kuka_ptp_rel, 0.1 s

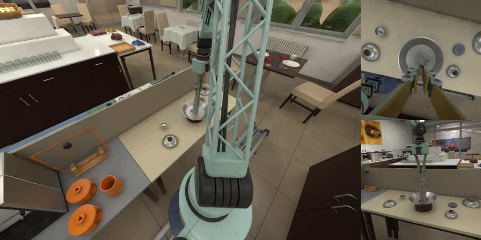R joints 45 31 113 0 37 -51, 514 -488 1075, 0 0 -100, 10 -100 0, 11. Torso joints 202. Camera 37 156 1628, 48 -45 -76, -69 -73 0

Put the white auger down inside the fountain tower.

PTP_REL {A1 0.01, A2 0.01, A3 0.05, A4 -0.01, A5 -0.06, A6 0.00}
GRIP(27.8)
